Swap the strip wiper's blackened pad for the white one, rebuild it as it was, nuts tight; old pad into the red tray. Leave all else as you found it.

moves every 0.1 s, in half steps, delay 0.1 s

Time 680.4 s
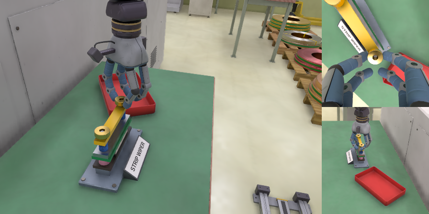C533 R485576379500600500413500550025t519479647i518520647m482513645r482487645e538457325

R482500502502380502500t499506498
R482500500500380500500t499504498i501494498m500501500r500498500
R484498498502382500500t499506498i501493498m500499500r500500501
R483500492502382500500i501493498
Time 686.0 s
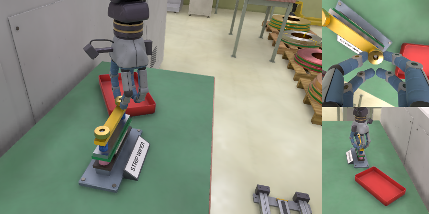C533 R487576378500600500444500583024t519481646i518521647m482507642r482492642e539456324

R487500512502394500500t499509497i500487496m500500501r500500501
R485500508502384500500
R485498508502382502500m500501500
R483500506500382502500t499509497i500489496m500501500r500499500
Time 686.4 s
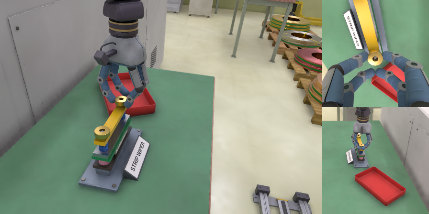C533 R484576380500600500402500520024t519480646i518520646m482507643r482492643e538457325

R482500502500382500500t499507498i500491498m500503501r500497501
R482500498502380500500i500492498m500504502r500496501
R483500492502380500500m500503501
R485500490502382502500
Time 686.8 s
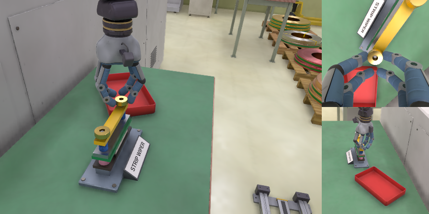C533 R481576379500600500419500441025t519480647i518520647m482511644r482489644e536458325

R486500485500382500500t500507498m500501500
R490498483500382500500t500506498i501494498m500503501r500497501
R492500483502382502500t499507498i501493498m500501500r500499500
R500500482500382502500t499508498i501492498m500499500r500501500
